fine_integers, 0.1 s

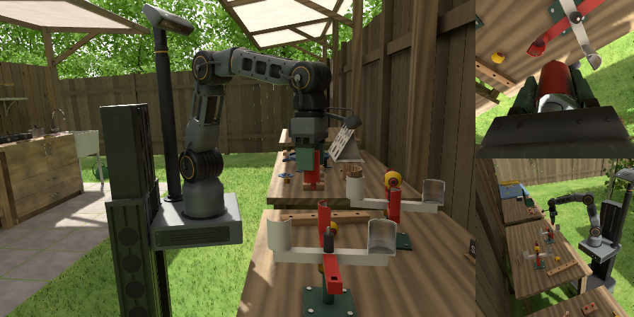R 332 -334 310, 0 0 -100, -61 -80 0, 53. Base. Camera 124 -1038 468, 6 98 -19, 100 -7 -5
33197,-33367,31027,-29759,10024,33,5324,0,0,0

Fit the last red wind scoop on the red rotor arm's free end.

32674,-38539,31971,-30377,8226,-78,4653,1,0,2
